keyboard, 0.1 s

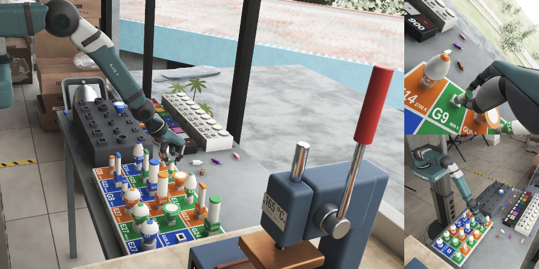R -38 696 1240, 0 100 0, 94 0 35, 5, tips 16 32 124, 17 59 125, 7 45 62. Base. Camera 787, 4 42 90, 100 -10 0

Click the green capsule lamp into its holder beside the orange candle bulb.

> x5 thumb -1 -9 3 index -1 7 3
